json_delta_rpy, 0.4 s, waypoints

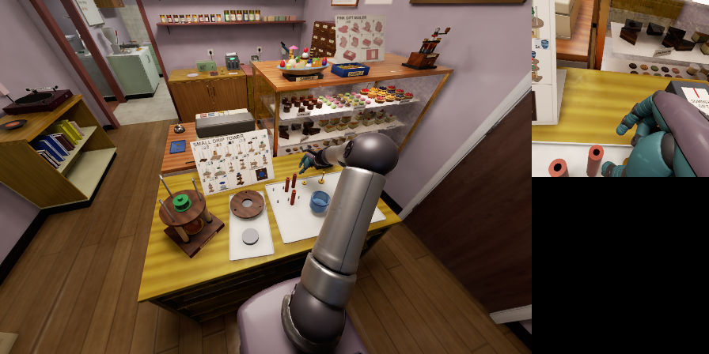R 637 -262 149, 16 37 -92, 92 -40 0, 22, tips 15 21 124, 15 72 125, 6 44 74, -10 40 66, -22 39 59. Base. Camera 21 126 775, 68 -22 -70, -30 -95 0

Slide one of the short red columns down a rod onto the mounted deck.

{"arm": {"position": {"x": 8.0, "y": 21.0, "z": -49.2}, "rotation": {"roll": 0.4, "pitch": -0.3, "yaw": 1.0}, "grip": 0.22, "thumb": {"thumb_x": 0.1, "thumb_y": -0.3, "thumb_z": -0.7}, "index": {"index_x": -0.1, "index_y": -0.4, "index_z": 0.0}, "middle": {"middle_x": -0.1, "middle_y": -0.2, "middle_z": -0.7}, "ring": {"ring_x": -0.1, "ring_y": 0.2, "ring_z": -0.4}, "little": {"little_x": 0.2, "little_y": -0.1, "little_z": 0.0}}, "base": {"forward": 0.0, "left": -0.1, "turn_left": 0.0}}
